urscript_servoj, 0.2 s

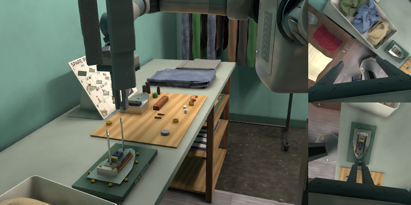R joints 95 22 -101 106 -88 80 8, 551 -44 208, -1 0 -100, 97 -25 -1, 14. L joints 134 75 -105 110 -69 112 -112, 444 481 470, 0 0 -100, 50 -86 0, 128. Torso joints 782. Base. Camera 338 871 565, 11 -93 -35, -99 -10 -4
servoj([1.6557, 0.3888, -1.7614, 1.8543, -1.5340, 1.3983, 0.1356]) # right
rq_move(226) # right
servoj([2.3459, 1.3033, -1.8257, 1.9223, -1.2005, 1.9584, -1.9483]) # left
rq_move(0) # left
set_torso([0.782])
set_base([0.000, 0.000, 0.0000])

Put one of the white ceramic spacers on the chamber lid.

servoj([1.6540, 0.3344, -1.7521, 1.8208, -1.5331, 1.4005, 0.1734]) # right
rq_move(237) # right
servoj([2.3463, 1.3024, -1.8255, 1.9232, -1.1990, 1.9579, -1.9467]) # left
set_base([0.000, 0.000, 0.0006])
